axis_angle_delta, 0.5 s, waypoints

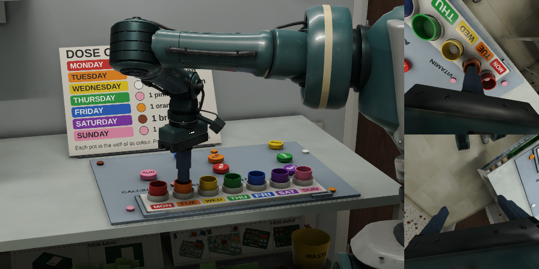R 396 -129 239, 0 0 -100, 0 100 0, 110. L 264 482 68, 0 0 -100, -79 61 0, 0. Base. Camera -1117 333 641, 94 7 -32, 8 -100 1

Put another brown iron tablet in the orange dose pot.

left position: 0.0 -0.1 -2.6; gripper: 0.0
base: 0.0 0.0 0.0
